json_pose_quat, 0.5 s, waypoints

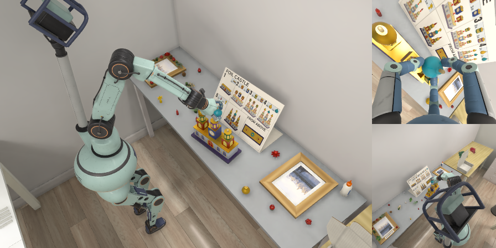R 505 -239 268, 58 4 -81, 47 -84 29, 40, tips 0 -31 146, 21 12 146, -25 14 146. Base. Camera -157 -1135 1474, 30 58 -75, 82 -56 -10
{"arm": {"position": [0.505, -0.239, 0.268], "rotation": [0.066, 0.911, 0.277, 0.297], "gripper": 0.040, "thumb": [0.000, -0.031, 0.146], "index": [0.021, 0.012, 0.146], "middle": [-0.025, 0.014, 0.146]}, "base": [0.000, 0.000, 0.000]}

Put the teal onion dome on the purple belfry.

{"arm": {"position": [0.485, -0.228, 0.257], "rotation": [0.060, 0.910, 0.286, 0.295], "gripper": 0.025, "thumb": [0.000, -0.019, 0.142], "index": [0.007, 0.004, 0.140], "middle": [-0.009, 0.005, 0.139]}}
